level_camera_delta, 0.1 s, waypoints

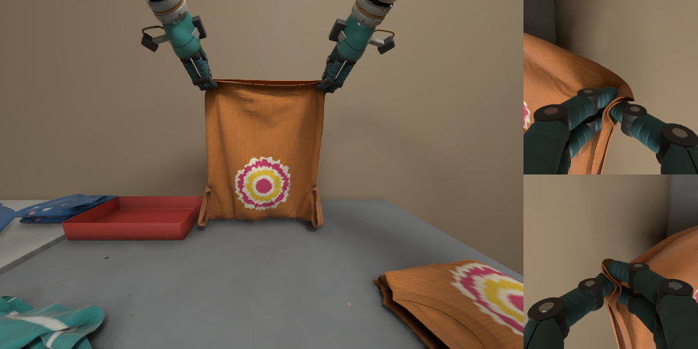R 164 -118 496, -17 56 81, -9 81 -58, 0, tips 0 -4 146, 12 5 147, -12 5 147. L -135 -120 490, 16 57 80, -11 -80 59, 0, tips 0 7 146, 12 -1 146, -12 -4 148. Base. Head 0 14. Camera 1095, 0 24 97, 100 0 0

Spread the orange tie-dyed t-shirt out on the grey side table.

R500522475499499500500t500533477i500472484m500473484 L500522475499500500501t500468478i500525485m500530482 B499500500 E500501
